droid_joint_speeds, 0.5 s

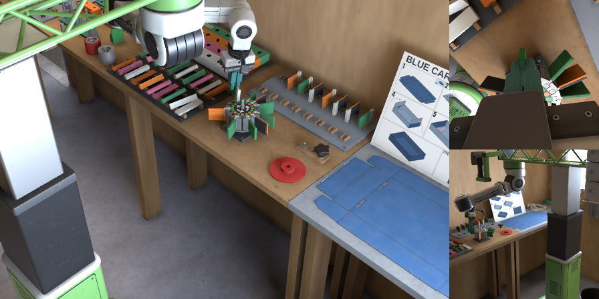R joints -77 76 103 114 -65 -90 -105, 680 151 112, 0 16 -99, 91 -41 -6, 7. Torso joints 540. Base. Camera -415 -911 1161, 53 54 -65, 70 -71 -1

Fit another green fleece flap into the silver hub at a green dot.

[-0.05, -0.02, 0.01, -0.01, 0.00, 0.05, 0.05, 1.00, 0.000, 0.000, 0.000, 0.000]
